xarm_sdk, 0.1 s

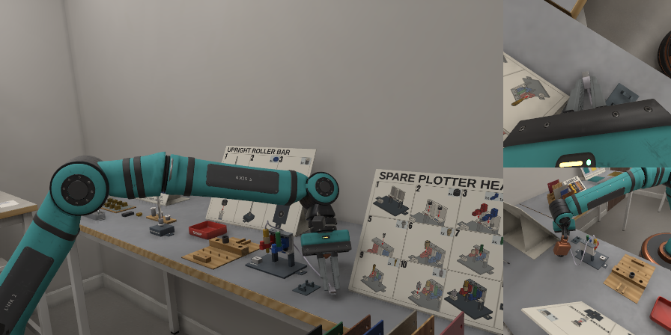R 866 -360 27, -20 -44 -88, -89 46 -2, 14. Camera 286 -1141 491, 45 88 -18, 88 -46 -8
arm.set_servo_cartesian([865.8, -359.7, 26.5, -178.6, -28.7, -117.9])
arm.set_gripper_position(107)

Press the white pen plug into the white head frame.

arm.set_servo_cartesian([863.6, -347.1, 75.4, -172.8, -22.5, -120.9])
arm.set_gripper_position(0)
